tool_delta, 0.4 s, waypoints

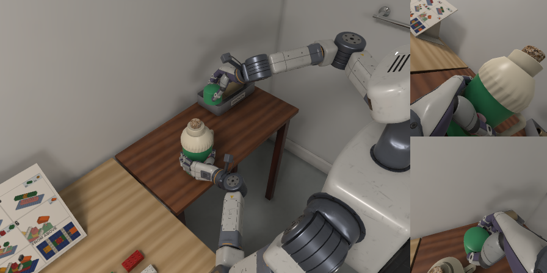R 8 707 910, -57 82 -9, -16 0 99, 55, tips 16 11 125, 21 79 126, 4 81 125, -13 76 121, -28 88 109. L -52 924 807, -13 25 96, 99 3 13, 96, tips 18 13 123, 23 -109 122, 5 -108 125, -11 -107 121, -28 -102 104. Base. Camera 1010, -2 72 70, 100 3 0

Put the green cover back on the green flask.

R556432530508501489485t501541489i499476495m500488497r500495499l500499500 L499500501500500499495t495458501i498535505m500524501r500514503l500500500 B500500500
